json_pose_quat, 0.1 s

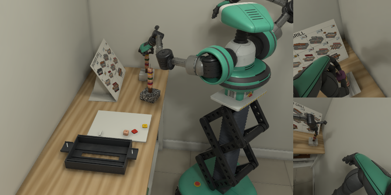R 329 -239 476, 0 0 -100, 100 0 0, 96, tips 15 -12 123, 21 106 124, 4 106 125, -13 107 122, -28 104 102. L 700 56 191, 16 -35 -92, -76 -64 11, 13, tips 18 -28 106, 18 -66 106, 6 -45 63, -10 -43 56, -22 -42 51. Base. Camera -817 1378 1182, 63 -54 -56, -66 -75 -1
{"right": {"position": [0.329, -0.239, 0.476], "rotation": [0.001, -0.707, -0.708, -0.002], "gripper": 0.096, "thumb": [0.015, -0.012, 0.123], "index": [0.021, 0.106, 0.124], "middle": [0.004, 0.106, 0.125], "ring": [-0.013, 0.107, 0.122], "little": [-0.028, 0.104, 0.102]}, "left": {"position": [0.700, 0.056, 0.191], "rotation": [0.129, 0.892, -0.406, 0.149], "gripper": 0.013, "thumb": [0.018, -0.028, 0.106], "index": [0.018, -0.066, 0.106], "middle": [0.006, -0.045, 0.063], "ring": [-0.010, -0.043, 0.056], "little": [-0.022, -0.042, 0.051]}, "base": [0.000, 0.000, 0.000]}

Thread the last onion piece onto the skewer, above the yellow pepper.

{"right": {"position": [0.331, -0.239, 0.476], "rotation": [0.001, -0.707, -0.708, -0.001]}, "left": {"position": [0.700, 0.056, 0.189], "rotation": [0.129, 0.893, -0.406, 0.147], "gripper": 0.011, "thumb": [0.018, -0.027, 0.106], "index": [0.018, -0.066, 0.105], "middle": [0.006, -0.045, 0.064], "ring": [-0.011, -0.043, 0.056], "little": [-0.021, -0.041, 0.051]}}
